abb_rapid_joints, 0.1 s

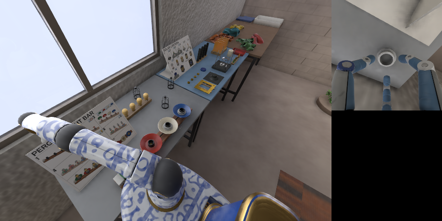R joints -20 74 -12 36 12 70 -75, 686 189 873, 2 0 -100, 3 100 0, 61, tips 0 -38 147, 34 19 147, -33 19 146. Torso joints 579. Base. Camera -12 90 1600, 40 -51 -76, -78 -62 0
MoveAbsJ [-20.4,74.2,-11.7,35.7,11.5,70.0,-75.0], vmax, fine, tool0;
g_MoveTo 61.3;
Set_thumb [0.0,-38.4,146.5];
Set_index [33.6,19.4,146.7];
Set_middle [-33.5,19.4,146.2];
Set_torso [579.2];
Set_base [0.0,0.0,0.0];

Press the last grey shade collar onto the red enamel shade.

MoveAbsJ [-21.0,74.2,-13.8,35.8,13.6,70.1,-75.7], vmax, fine, tool0;
g_MoveTo 61.7;
Set_thumb [0.0,-38.5,146.5];
Set_index [33.6,19.3,146.8];
Set_middle [-33.5,19.5,146.2];
